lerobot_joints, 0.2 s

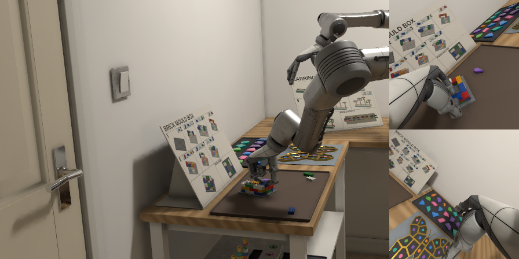R joints 35 103 -28 112 -92 58 -150, 526 -421 296, 0 0 -100, 100 0 0, 104, tips 9 -10 133, 25 112 135, 7 113 135, -11 113 131. L joints 81 51 -112 107 26 -32 93, 646 97 37, -4 -8 -100, -90 43 0, 2, tips 18 -38 122, 19 -64 123, 7 -47 72, -11 -45 64. Torso joints 719. Camera 469 1637 528, 24 -95 -19, -97 -23 -6
{"right_j1.pos": 35.5, "right_j2.pos": 103.2, "right_j3.pos": -27.5, "right_j4.pos": 112.1, "right_j5.pos": -92.2, "right_j6.pos": 58.4, "right_j7.pos": -149.6, "right_grip.pos": 100, "right_thumb_x.pos": 8.8, "right_thumb_y.pos": -10.0, "right_thumb_z.pos": 133.1, "right_index_x.pos": 24.9, "right_index_y.pos": 112.3, "right_index_z.pos": 134.9, "right_middle_x.pos": 6.5, "right_middle_y.pos": 112.7, "right_middle_z.pos": 135.3, "right_ring_x.pos": -11.4, "right_ring_y.pos": 113.1, "right_ring_z.pos": 131.3, "left_j1.pos": 80.6, "left_j2.pos": 50.8, "left_j3.pos": -111.6, "left_j4.pos": 106.8, "left_j5.pos": 26.2, "left_j6.pos": -32.1, "left_j7.pos": 92.5, "left_grip.pos": 2, "left_thumb_x.pos": 17.6, "left_thumb_y.pos": -37.9, "left_thumb_z.pos": 122.0, "left_index_x.pos": 19.0, "left_index_y.pos": -64.4, "left_index_z.pos": 123.5, "left_middle_x.pos": 6.9, "left_middle_y.pos": -47.1, "left_middle_z.pos": 71.7, "left_ring_x.pos": -10.5, "left_ring_y.pos": -45.3, "left_ring_z.pos": 64.1, "t1.pos": 718.6}

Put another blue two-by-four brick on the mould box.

{"right_j1.pos": 35.4, "right_j2.pos": 103.3, "right_j3.pos": -27.5, "right_j4.pos": 112.1, "right_j5.pos": -92.1, "right_j6.pos": 58.2, "right_j7.pos": -149.7, "right_grip.pos": 100, "right_thumb_x.pos": 8.8, "right_thumb_y.pos": -9.9, "right_thumb_z.pos": 133.1, "right_index_x.pos": 24.9, "right_index_y.pos": 112.2, "right_index_z.pos": 134.9, "right_middle_x.pos": 6.5, "right_middle_y.pos": 112.7, "right_middle_z.pos": 135.4, "right_ring_x.pos": -11.4, "right_ring_y.pos": 113.0, "right_ring_z.pos": 131.4, "left_j1.pos": 82.7, "left_j2.pos": 50.3, "left_j3.pos": -113.3, "left_j4.pos": 107.3, "left_j5.pos": 26.6, "left_j6.pos": -33.3, "left_j7.pos": 90.3, "left_grip.pos": 4, "left_thumb_x.pos": 17.6, "left_thumb_y.pos": -35.8, "left_thumb_z.pos": 122.0, "left_index_x.pos": 19.0, "left_index_y.pos": -66.5, "left_index_z.pos": 123.5, "left_middle_x.pos": 6.9, "left_middle_y.pos": -47.1, "left_middle_z.pos": 72.2, "left_ring_x.pos": -10.5, "left_ring_y.pos": -44.5, "left_ring_z.pos": 64.6, "t1.pos": 718.7}
